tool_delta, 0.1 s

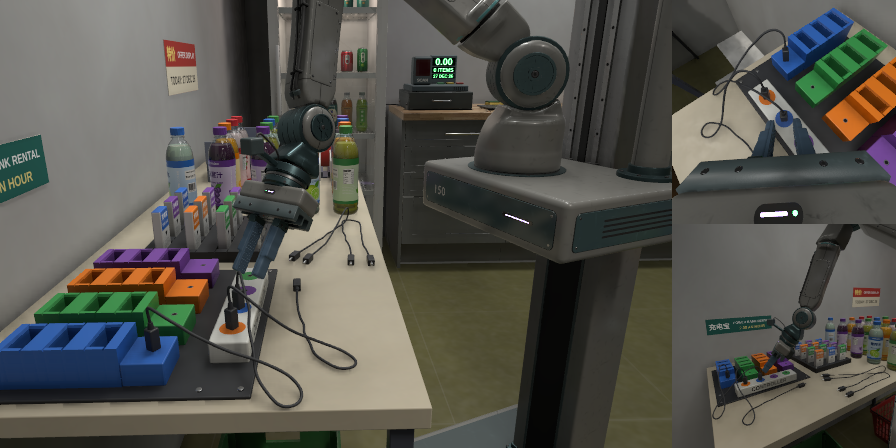R -121 270 658, -34 78 -52, -85 -1 53, 25. Base. Camera 357, 0 30 95, 100 0 0

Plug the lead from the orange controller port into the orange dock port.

R506500480500485493500 B500500500
